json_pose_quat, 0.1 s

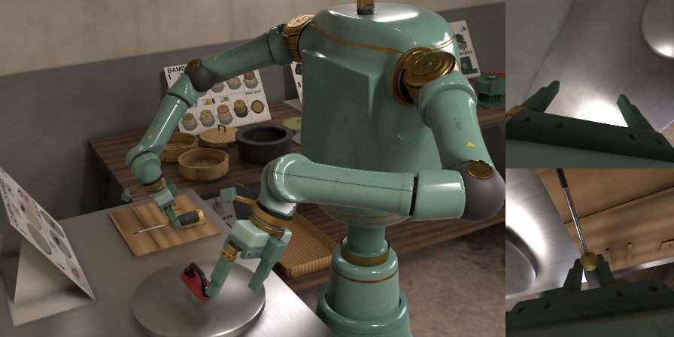R 398 -351 67, -33 2 -94, -8 -100 0, 27. L 520 324 299, 47 -8 -88, -84 -37 -41, 107. Base. Camera 874 1126 913, -40 -82 -41, -89 46 -3
{"right": {"position": [0.398, -0.351, 0.067], "rotation": [0.006, -0.985, 0.038, 0.166], "gripper": 0.027}, "left": {"position": [0.520, 0.324, 0.299], "rotation": [0.103, -0.797, 0.553, -0.220], "gripper": 0.107}, "base": [0.000, 0.000, 0.000]}

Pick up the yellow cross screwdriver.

{"right": {"position": [0.402, -0.339, 0.082], "rotation": [0.032, -0.983, 0.085, 0.163], "gripper": 0.000}, "left": {"position": [0.515, 0.300, 0.299], "rotation": [0.088, -0.791, 0.561, -0.227], "gripper": 0.100}}
